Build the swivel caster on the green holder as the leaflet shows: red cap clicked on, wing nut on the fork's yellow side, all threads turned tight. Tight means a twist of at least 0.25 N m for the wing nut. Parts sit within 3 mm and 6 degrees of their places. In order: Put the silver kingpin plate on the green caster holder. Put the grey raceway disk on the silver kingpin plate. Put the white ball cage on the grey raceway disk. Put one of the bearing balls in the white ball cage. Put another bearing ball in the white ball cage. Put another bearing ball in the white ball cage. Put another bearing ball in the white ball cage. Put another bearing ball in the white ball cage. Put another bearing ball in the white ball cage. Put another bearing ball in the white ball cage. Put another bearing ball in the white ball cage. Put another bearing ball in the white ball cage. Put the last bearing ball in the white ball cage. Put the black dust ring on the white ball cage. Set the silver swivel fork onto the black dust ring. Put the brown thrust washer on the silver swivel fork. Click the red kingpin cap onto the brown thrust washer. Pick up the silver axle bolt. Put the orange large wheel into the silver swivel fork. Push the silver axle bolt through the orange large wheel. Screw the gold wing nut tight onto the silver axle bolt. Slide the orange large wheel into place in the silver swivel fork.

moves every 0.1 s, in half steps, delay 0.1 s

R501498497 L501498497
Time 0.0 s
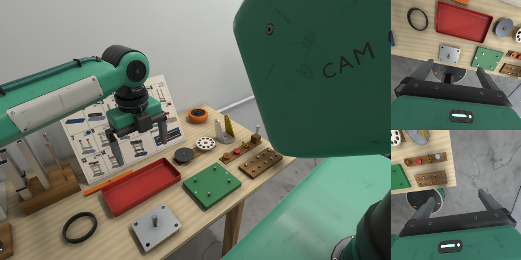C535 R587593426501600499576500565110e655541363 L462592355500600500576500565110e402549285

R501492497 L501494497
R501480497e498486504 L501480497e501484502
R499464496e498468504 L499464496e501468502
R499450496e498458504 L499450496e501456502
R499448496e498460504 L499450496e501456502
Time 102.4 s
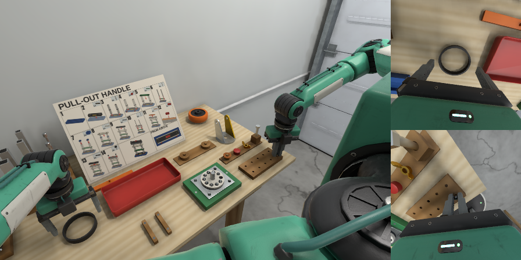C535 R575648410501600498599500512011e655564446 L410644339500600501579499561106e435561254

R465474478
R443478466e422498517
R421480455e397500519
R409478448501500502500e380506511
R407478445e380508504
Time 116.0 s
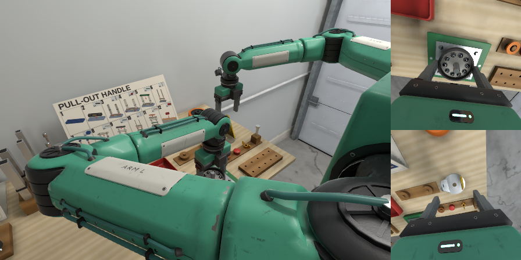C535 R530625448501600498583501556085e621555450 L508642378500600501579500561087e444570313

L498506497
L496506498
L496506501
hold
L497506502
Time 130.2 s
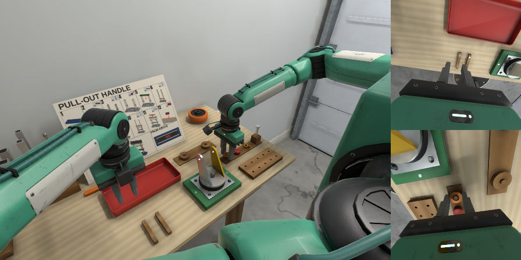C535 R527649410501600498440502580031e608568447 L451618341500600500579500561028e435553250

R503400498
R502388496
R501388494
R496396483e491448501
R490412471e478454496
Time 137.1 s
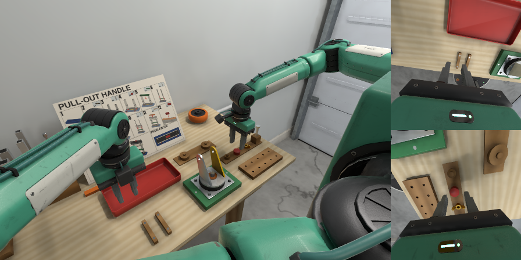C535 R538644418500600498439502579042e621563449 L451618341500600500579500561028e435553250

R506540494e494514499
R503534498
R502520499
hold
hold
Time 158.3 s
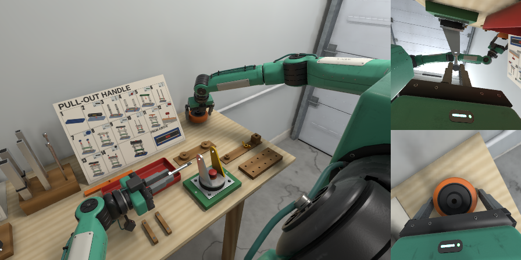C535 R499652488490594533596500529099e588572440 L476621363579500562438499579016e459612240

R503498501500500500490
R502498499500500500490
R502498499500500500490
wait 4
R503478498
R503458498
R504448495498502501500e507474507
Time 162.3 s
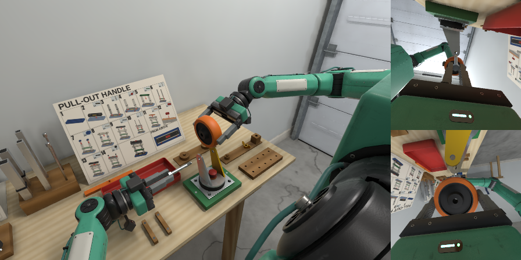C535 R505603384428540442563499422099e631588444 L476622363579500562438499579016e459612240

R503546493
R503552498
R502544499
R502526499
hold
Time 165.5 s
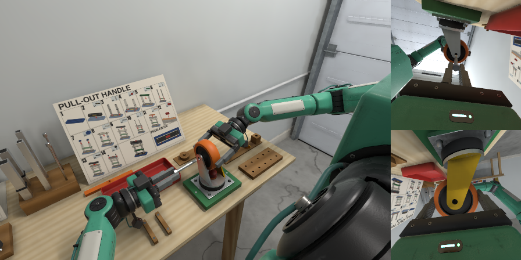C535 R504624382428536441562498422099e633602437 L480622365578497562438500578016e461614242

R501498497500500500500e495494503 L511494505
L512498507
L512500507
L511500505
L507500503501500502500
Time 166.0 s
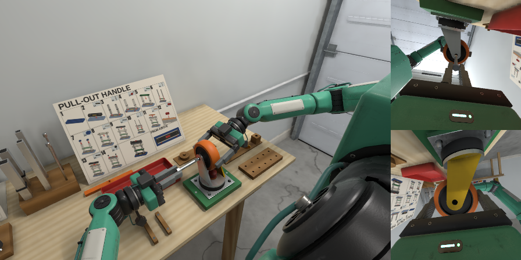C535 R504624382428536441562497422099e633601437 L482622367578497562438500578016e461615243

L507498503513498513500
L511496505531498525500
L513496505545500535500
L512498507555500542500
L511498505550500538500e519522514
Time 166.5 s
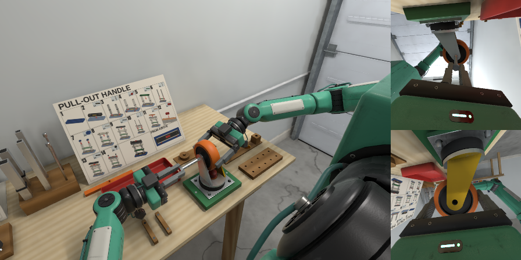C535 R504624382428536441562497422099e633601437 L484622369578498562442462572016e465620245

L511498505503500501500
L508496504448500458500
L507498503420502436500
L507498503415502432500
L505498504415502432500
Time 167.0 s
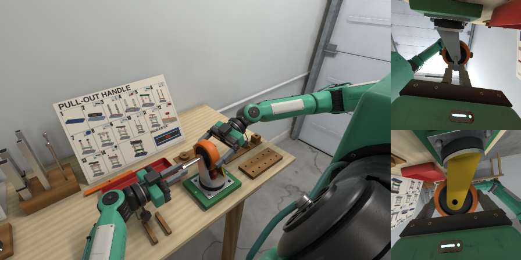C535 R504624382428536441562497422099e633601437 L486622370578497563438512578016e461616245

L507498503426500441500e482480502
L507498503484500487500e506510506
L507496503547498538500
L507496503579498563500
L507496503579498563500
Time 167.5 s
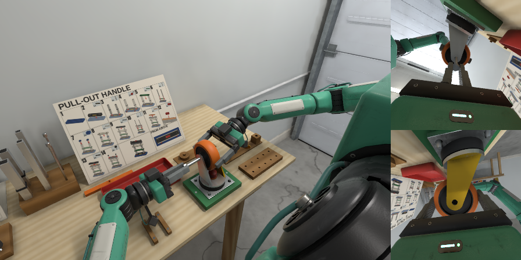C535 R504624382428536441562497422099e633601437 L487622371578498563437509577016e463618245

L511498505
L512498507503500501500
L512498507483502485500
L512498507479502483500
L511498505479500483500
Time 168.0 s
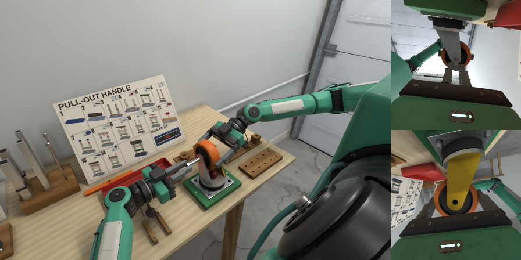C535 R504624382428536441562497422099e633601437 L489622373578498562438495578016e465621247

L511496505479500483500
L512496507479500483500
L512498507479500483500
L511498505479500483500
L511498505479500483500
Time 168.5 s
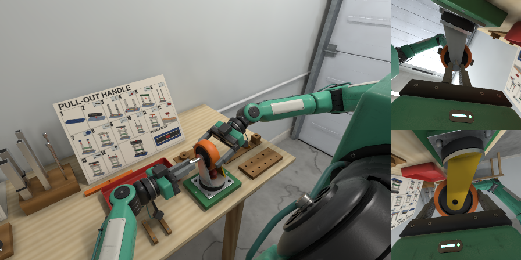C535 R504624382428536441562497422099e633601437 L492622375578498563439523576016e463619248

L510498508479500483500
L510498508479500483500
L512498507479500483500
L511498505480500485500
L511498505480500485500
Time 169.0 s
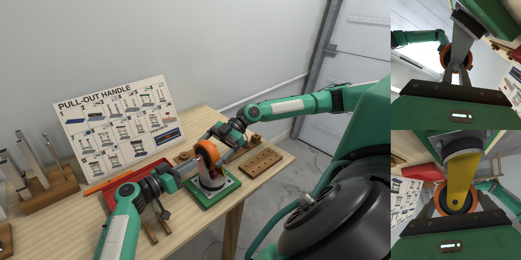C535 R504624382428536441562497422099e633601437 L494622377577498564444546569016e461618249

L512498507479500483500
L512498507479500483500
L512496507479500483500
L511496505479502483500
L511498505483502485500
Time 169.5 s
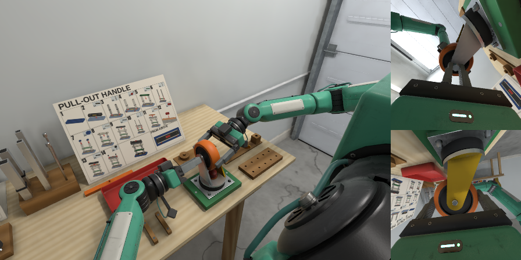C535 R504624382428536441562497422099e633601437 L497622379577499564454567558016e459616251

L507498503490500492500
L503498501
hold
hold
hold
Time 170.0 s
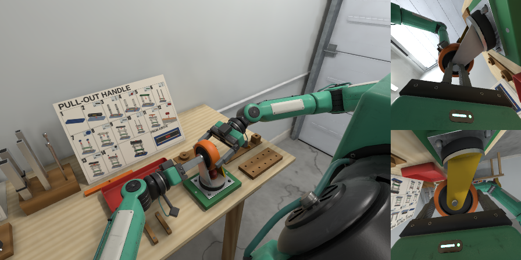C535 R504624382428536441562497422099e633601437 L497622379577499564456571554016e459616252

L501498497
R502498499500500500511
L501498497
hold
L502496499502500499500
R504498499
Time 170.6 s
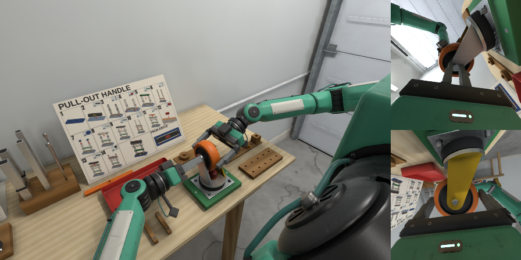C535 R504624382428536441562497422110e633601437 L497622379577499564456571554016e459615251

R518492509
R532484522
R544478533502498499500
R548478535504496499494
R540488526507492500500
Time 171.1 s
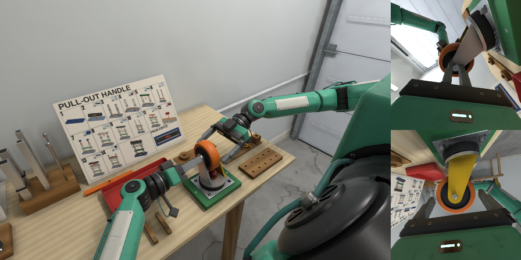C535 R510621386428537441563498422110e639599438 L497622379577499564456571555016e459616251

R528500520512486499491
R524510518518480498500
R525514519525474498491
R528516520528472498500
R527516523528472498491
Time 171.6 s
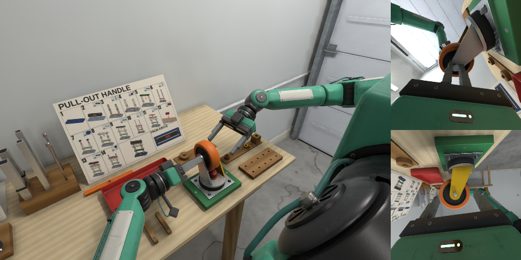C535 R518622393437546437573507432086e643595439 L497622379577499564456571555016e459616251

R528516524527472496500
R528516524527470496492
R528518524527470496500
R528518524529472497493
R528516524528472495500
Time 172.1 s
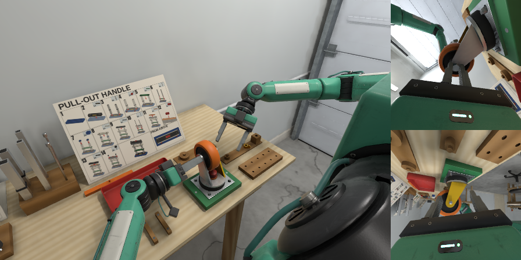C535 R525627399456562436588519457069e641590442 L497622379577499564456571555016e459616251

R528516524527472496492
R527516525527472496500
R528516527528472498492
R528514527528470498500
R528516527528470495493e488474511
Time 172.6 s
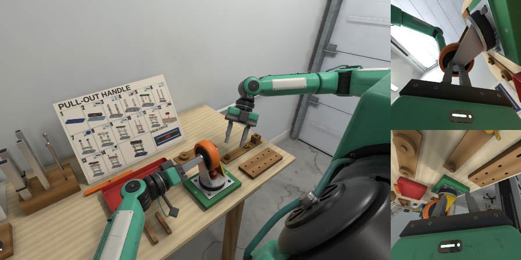C535 R532632406473578444596524487046e638585444 L497622379577499564456571555016e459616251

R526516528528472495500
R526514528527472496492
R528514527527472496500
R527514530528472498500
R526514528528472498500
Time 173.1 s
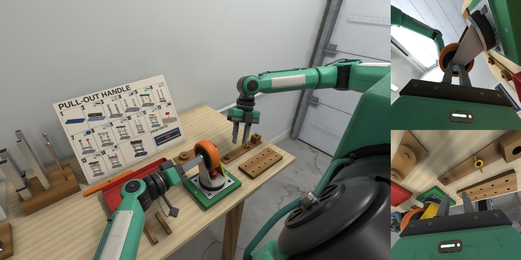C535 R539636413488591460596521519031e637580446 L497622379577499564456571555016e459616251

R526514528527472496500
R525512529527472496500
R526512531529472497500
R525512529527472496500
R524512528525474498500
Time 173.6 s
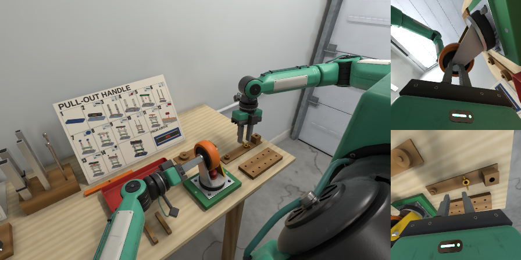C535 R546641422498599484586509550031e637576447 L497622379577499564456571555016e459616251

R517508522521480498500
R512504514513486498500
R507502507506494498500
R504500502504498499500
hold
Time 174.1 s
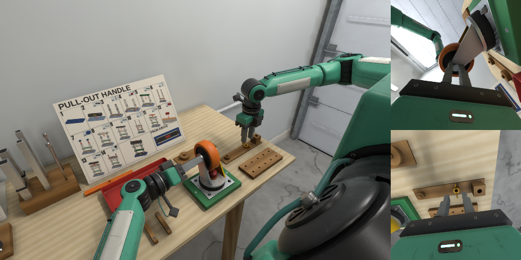C535 R549643427501600497579501562031e638575447 L497622379577499564456571555016e459616251

R501498497500500500500
hold
hold
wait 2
R501500497
hold
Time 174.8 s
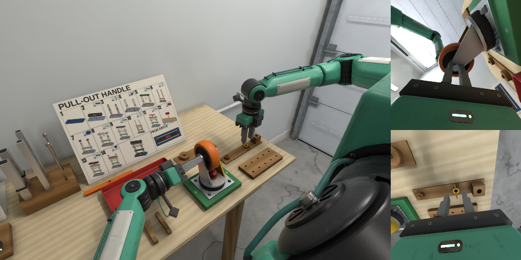C535 R549643427501600497579501562031e638575447 L497622379577499564456571555016e459616251

hold
hold
R503516501
R501536502
R501544502
R501538502
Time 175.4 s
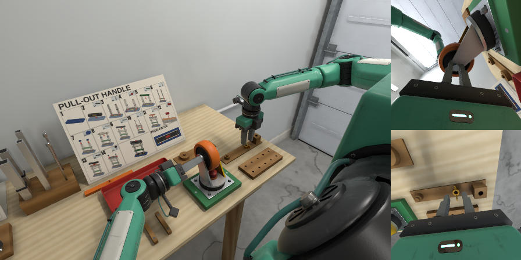C535 R549648427501600497579501562031e637578447 L497622379577499564456571555016e459616251

R502524499
hold
hold
R502498499501498502469
hold
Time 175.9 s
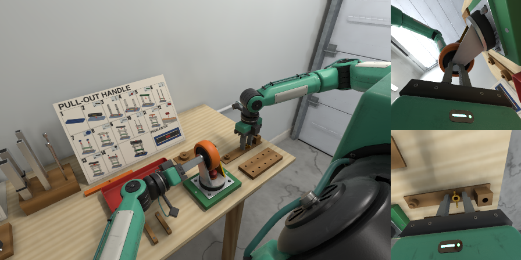C535 R549653427501600497579501562031e637580446 L497622379577499564456571555016e459616251

R502498499500500500500
hold
hold
hold
R501480497e498488504
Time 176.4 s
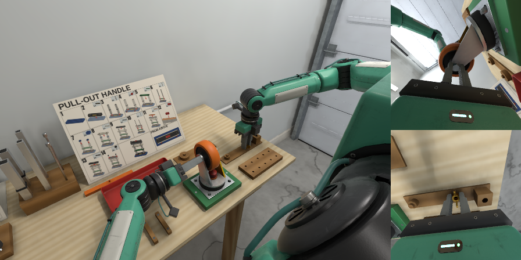C535 R549653427501600498578501562018e637580446 L497622379577499564456571555016e459616251

R501462497498500501500e499480506
R498460494497500502500e503482505
R496470491493502507500
R487478485487504513500 L502498499
R482484476481504518500
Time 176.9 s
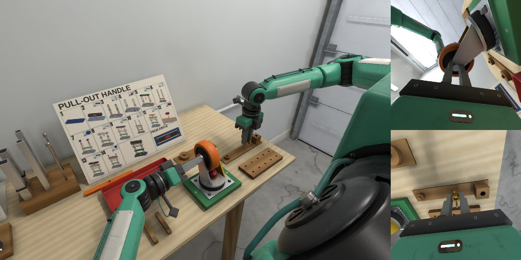C535 R548645426497600494579506561018e638576447 L497622379577499564456571555016e459615251

R478488471477504523500
R476486468474504525500
R474484469474504525500
R473484467472506526500
R473482467473506528500
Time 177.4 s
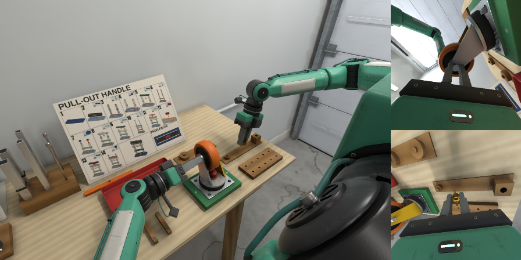C535 R541641418476593473577535553018e644580445 L497622379577499564456571555016e459616251

R473482467473506528500
R475482466472504526500e518518490
R476482468472504526500
R474480469475506527500
R474480469473506528500
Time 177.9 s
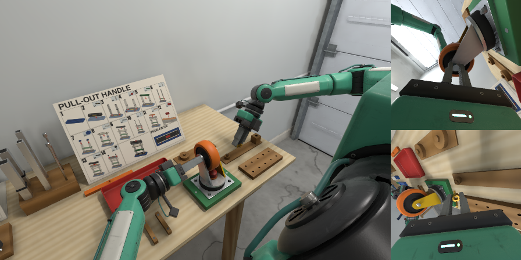C535 R533636409451573452566567535018e651586442 L497622379577499564456571555016e459616251

R476478468472506526500
R476478468472506526500
R476478468474504525500
R475478471475504527500
R475478471473506528500
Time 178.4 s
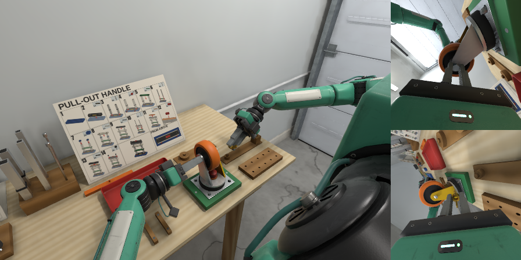C535 R527632403436549441551585515018e654594438 L497622379577499564456571555016e459616251

R477476470472506526500
R478476471472506526500
R476476472473506528500e494558463
R479478473475506527500
R482478476475504524500
